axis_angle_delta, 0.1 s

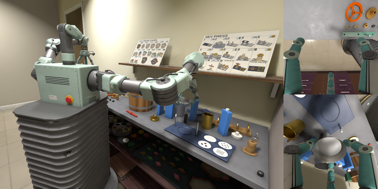R 165 -648 968, 21 7 -97, 20 97 12, 76, tips 0 -48 146, 38 22 146, -40 24 147. L 559 292 1099, 0 0 -100, 0 -100 0, 142, tips 0 82 147, 71 -41 147, -71 -41 147. Base. Camera -600 -573 1213, 93 22 -28, 24 -97 4

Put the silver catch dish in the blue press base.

right position: -5.1 -1.7 -2.2; rotation: -0.27 0.89 0.36 5.6; gripper: 6.2; thumb: 0.0 0.5 0.0; index: -0.9 -0.4 -0.2; middle: 0.8 -0.4 -0.1
left position: 0.0 0.0 0.1; rotation: -0.80 0.59 0.09 0.1
base: 0.0 0.0 0.0
